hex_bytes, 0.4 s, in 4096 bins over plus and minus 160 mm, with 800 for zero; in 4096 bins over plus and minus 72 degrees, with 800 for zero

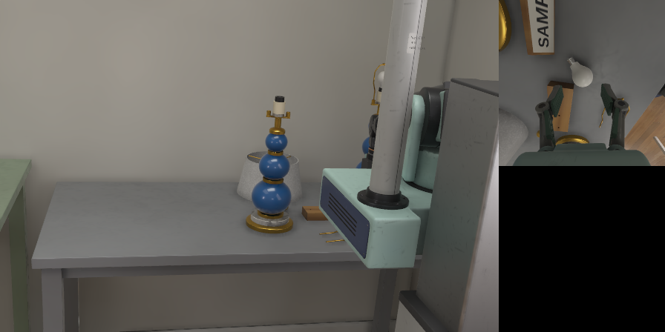R 426 610 1790, 0 100 0, 38 0 -92, 63. Base. Camera 1412, 2 29 96, 100 -7 0

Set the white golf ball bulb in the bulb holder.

7FC80481C7FE8077E9572800800800
